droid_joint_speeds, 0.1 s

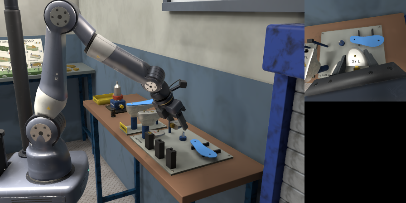R joints -1 19 102 33 36 -59, 518 77 983, 44 32 -84, 60 -80 0, 55. Torso joints 459. Base. Camera 367 -964 1389, 5 96 -29, 100 -5 0

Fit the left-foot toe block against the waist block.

[-0.55, 0.06, -0.25, -0.49, -0.01, 0.90, 0.59, 0.000, 0.000, 0.000, 0.00]
